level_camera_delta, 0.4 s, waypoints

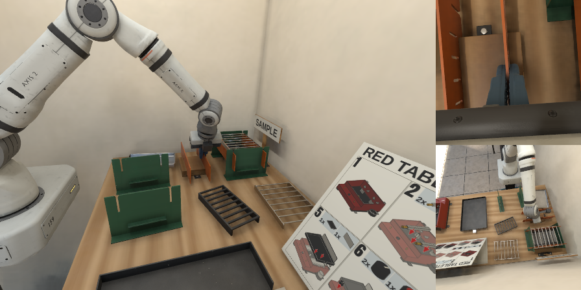R -46 352 758, -13 88 45, 96 0 28, 3. Camera 1258, 2 37 93, 100 -4 0

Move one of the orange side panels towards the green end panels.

R474390435500497501497
